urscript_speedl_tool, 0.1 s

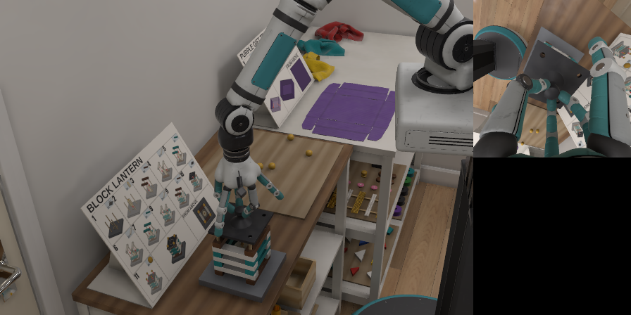R -35 871 1141, 0 100 0, -65 0 76, 22, tips 0 -19 146, 90 -29 145, 10 16 146, -12 15 146, -100 -33 140. Base. Camera 1074, -3 54 84, 100 5 0

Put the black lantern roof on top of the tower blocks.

speedl(in_tool([0.002, 0.001, 0.038, 0.00, 0.00, 0.00]), a=5)
rq_move(242)
set_thumb([0.000, 0.000, 0.000])
set_index([0.000, 0.000, 0.000])
set_middle([0.000, 0.000, 0.000])
set_ring([0.000, 0.000, 0.000])
set_little([0.000, 0.000, 0.000])
set_base([0.000, 0.000, 0.00])
